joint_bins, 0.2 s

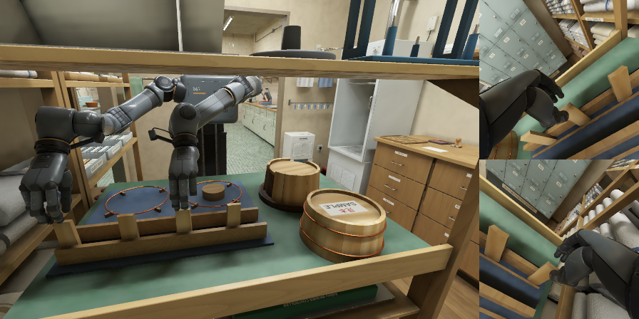R joints 42 47 -22 68 47 -62 11, 734 -409 949, 3 0 -100, 100 0 3, 28, tips 17 25 123, 26 69 125, 6 69 125, -13 40 66. L joints 97 -2 -111 37 84 -48 71, 734 -140 950, 3 0 -100, -100 2 -3, 28, tips 17 -24 124, 26 -69 125, 6 -69 124, -13 -40 67. Torso joints 666. Base. Camera 1246 -103 1227, -93 21 -32, 21 98 1

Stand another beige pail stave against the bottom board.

126 128 129 128 128 130 128 76 128 128 128 128 128 128 128 128 128 128 128 128 126 124 128 122 128 127 127 76 128 128 128 128 128 128 128 128 128 128 128 128 128 128 128 128
